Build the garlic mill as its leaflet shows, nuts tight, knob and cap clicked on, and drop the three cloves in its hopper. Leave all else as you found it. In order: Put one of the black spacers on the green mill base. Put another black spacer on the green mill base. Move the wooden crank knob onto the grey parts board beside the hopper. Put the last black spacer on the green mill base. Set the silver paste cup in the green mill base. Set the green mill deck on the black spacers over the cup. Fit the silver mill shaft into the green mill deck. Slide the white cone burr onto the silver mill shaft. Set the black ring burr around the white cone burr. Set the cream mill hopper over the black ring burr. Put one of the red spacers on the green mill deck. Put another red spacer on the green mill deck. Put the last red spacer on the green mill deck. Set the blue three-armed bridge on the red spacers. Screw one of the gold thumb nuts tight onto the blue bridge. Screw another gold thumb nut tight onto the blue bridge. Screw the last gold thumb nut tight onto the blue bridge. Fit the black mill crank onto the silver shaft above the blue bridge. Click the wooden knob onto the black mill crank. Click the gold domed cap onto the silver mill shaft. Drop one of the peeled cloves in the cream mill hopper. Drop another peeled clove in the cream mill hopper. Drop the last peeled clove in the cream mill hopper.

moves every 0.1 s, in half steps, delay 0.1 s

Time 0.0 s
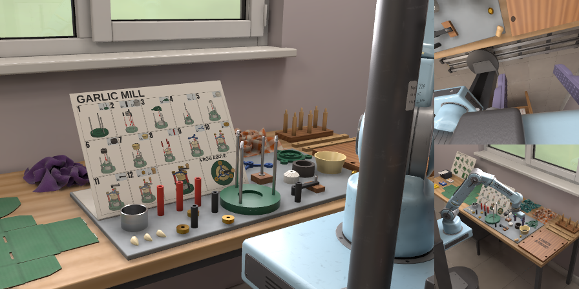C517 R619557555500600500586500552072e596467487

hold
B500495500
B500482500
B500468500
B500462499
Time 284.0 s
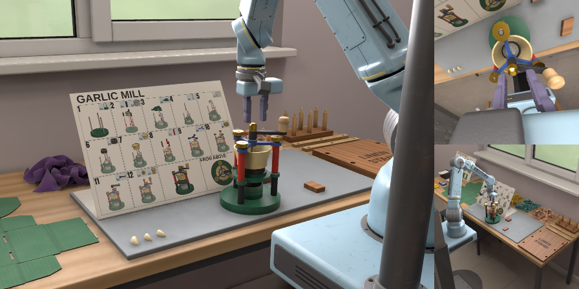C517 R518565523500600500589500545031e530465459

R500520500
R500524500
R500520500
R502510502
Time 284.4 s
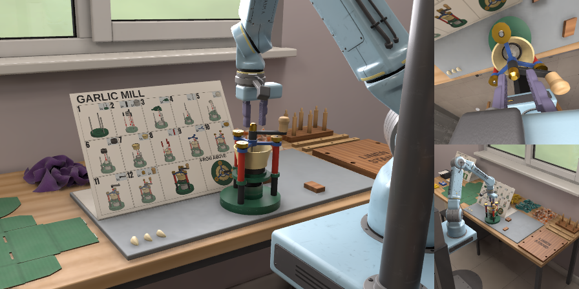C517 R518568523500600500589500545031e528466460

R504502501
hold
hold
R500500500500500500479
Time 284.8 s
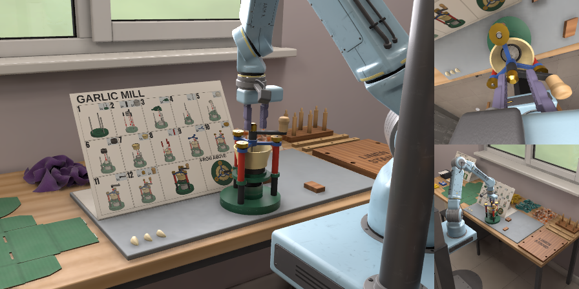C517 R519570523500600500589500545031e528466461

hold
hold
hold
hold
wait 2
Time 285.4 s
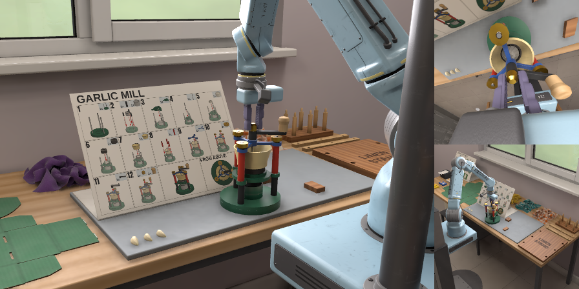C517 R519569523500600500589500545017e528466461

hold
hold
hold
R500496502
R500492502e499500494
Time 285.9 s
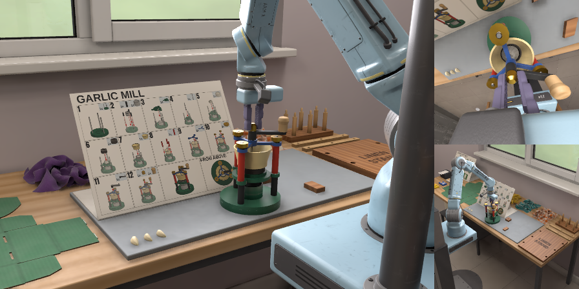C517 R519569523500600500589500545017e528466461

hold
hold
hold
R500502500
R500506500
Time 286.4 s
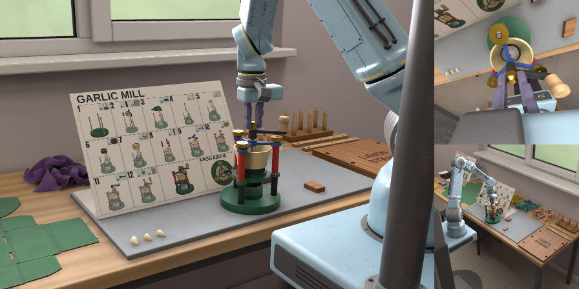C517 R519569523500600500589500545017e528466460

hold
hold
R500500500
hold
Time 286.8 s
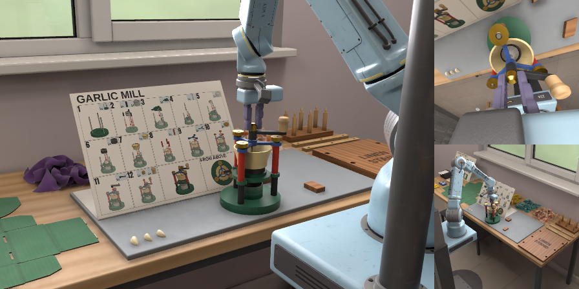C517 R519569523500600500589500545017e527467461

R500500500500500500510
R500500500500500500509
hold
hold
